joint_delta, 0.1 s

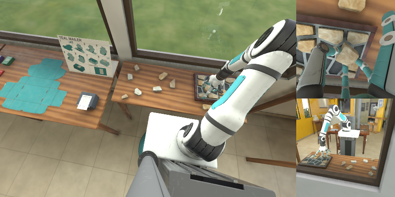R joints 25 44 107 1 29 -73, 518 -209 81, 0 1 -100, 68 73 1, 50, tips 0 -32 146, 111 -36 130, 22 29 148, -19 25 146, -112 -36 129. Torso joints 753. Base. Camera 0 196 894, 38 7 -92, 17 -98 0

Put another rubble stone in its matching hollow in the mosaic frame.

R539543425490530364485t500514494i501500499m490488495r509491496l500500500 B500500500
